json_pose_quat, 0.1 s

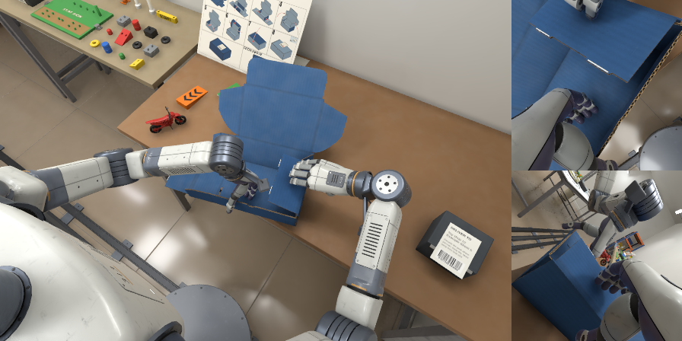R 543 -138 875, 20 46 -86, -37 85 37, 71, tips 15 4 124, 20 91 125, 4 89 125, -12 90 122, -28 92 108. L 420 7 819, -49 5 -87, -86 9 50, 75, tips 15 -3 124, 20 -93 125, 4 -93 125, -12 -89 122, -28 -91 108. Base. Camera 177 -250 1588, 40 31 -86, 55 -83 -5
{"right": {"position": [0.543, -0.138, 0.875], "rotation": [0.144, -0.161, 0.952, 0.217], "gripper": 0.071, "thumb": [0.015, 0.004, 0.124], "index": [0.020, 0.091, 0.125], "middle": [0.004, 0.089, 0.125], "ring": [-0.012, 0.090, 0.122], "little": [-0.028, 0.092, 0.108]}, "left": {"position": [0.420, 0.007, 0.819], "rotation": [0.174, 0.647, -0.718, -0.189], "gripper": 0.075, "thumb": [0.015, -0.003, 0.124], "index": [0.020, -0.093, 0.125], "middle": [0.004, -0.093, 0.125], "ring": [-0.012, -0.089, 0.122], "little": [-0.028, -0.091, 0.108]}, "base": [0.000, 0.000, 0.000]}

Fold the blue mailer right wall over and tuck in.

{"right": {"position": [0.544, -0.140, 0.871], "rotation": [0.143, -0.161, 0.954, 0.211], "gripper": 0.067, "index": [0.021, 0.082, 0.125], "middle": [0.004, 0.090, 0.125], "little": [-0.028, 0.092, 0.109]}, "left": {"position": [0.415, 0.008, 0.811], "rotation": [0.183, 0.642, -0.716, -0.205], "thumb": [0.015, -0.004, 0.124], "index": [0.021, -0.092, 0.126], "middle": [0.004, -0.094, 0.126], "ring": [-0.012, -0.088, 0.122]}}
